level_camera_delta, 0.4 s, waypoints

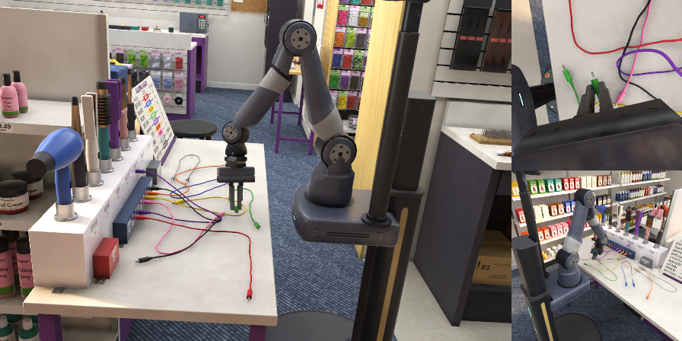R -19 608 1316, 7 94 -33, -98 0 -20, 11. Base. Camera 661, 2 35 94, 100 -7 0

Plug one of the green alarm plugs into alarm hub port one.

R465475492501566500489 B500500500
